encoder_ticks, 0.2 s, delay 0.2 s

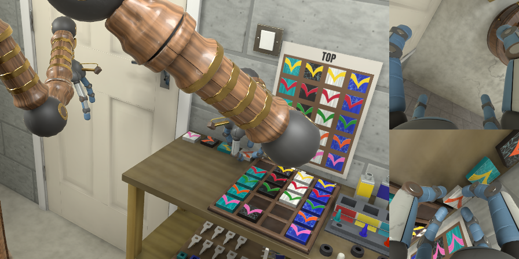R joints 46 54 -93 91 40 -73 44, 769 -183 834, 34 3 -94, 93 10 34, 48, tips 0 -34 179, 34 0 179, 0 34 179, -34 0 179. L joints -40 24 79 113 -26 -116 41, 519 434 854, 0 0 -100, 0 -100 0, 195, tips 0 110 179, 110 0 179, 0 -110 179, -110 0 179. Torso joints 422. Base. Camera -280 -710 1461, 73 52 -44, 61 -78 10
2567,2667,991,3088,2508,1212,2544,48,0,-34,179,34,0,179,0,34,179,-34,0,179,1591,2316,2944,3337,1756,732,2510,195,0,110,179,110,0,179,0,-110,179,-110,0,179,422,0,0,2048

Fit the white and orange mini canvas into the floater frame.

2567,2663,989,3082,2504,1217,2542,31,0,-25,179,25,0,179,0,25,179,-25,0,179,1591,2316,2944,3337,1756,732,2510,195,0,110,179,110,0,179,0,-110,179,-110,0,179,422,0,0,2048
